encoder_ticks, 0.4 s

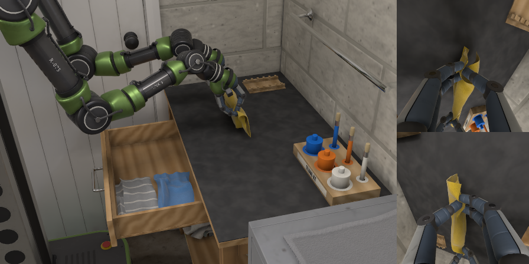R joints -23 15 89 -23 -50 -156, 654 -33 901, 30 -1 -95, -95 -7 -30, 0, tips 0 -10 143, 12 2 145, -12 1 146. L joints -13 11 94 -19 -50 -156, 657 130 902, 30 0 -95, 95 10 30, 0, tips 0 7 146, 12 -5 147, -12 -5 147. Torso joints 658. Base. Camera 278 -1309 1649, 17 83 -53, 97 -22 -5
1788,2216,3063,1792,1479,277,0,0,-10,143,12,2,145,-12,1,146,1905,2176,3120,1836,1475,270,0,0,7,146,12,-5,147,-12,-5,147,658,0,0,2048

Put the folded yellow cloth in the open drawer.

1766,2149,3093,1757,1504,322,0,0,13,130,12,-18,134,-12,-19,134,1891,2105,3151,1808,1511,305,0,0,-24,126,12,19,134,-12,17,134,658,0,0,2048
